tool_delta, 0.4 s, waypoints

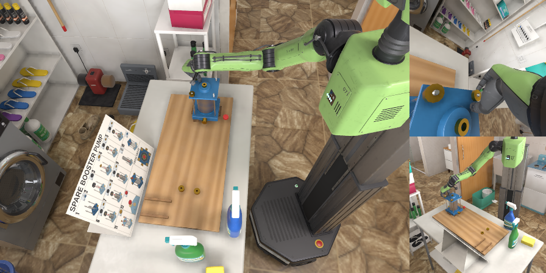R -108 962 949, 22 94 26, -77 0 64, 20, tips 14 22 125, 15 71 125, 6 44 74, -10 40 66. Base. Camera 1169, -6 84 54, 100 7 0

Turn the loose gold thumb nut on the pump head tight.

R500501502501501501480t503524493i503477493m500500497r500500497 B500500501
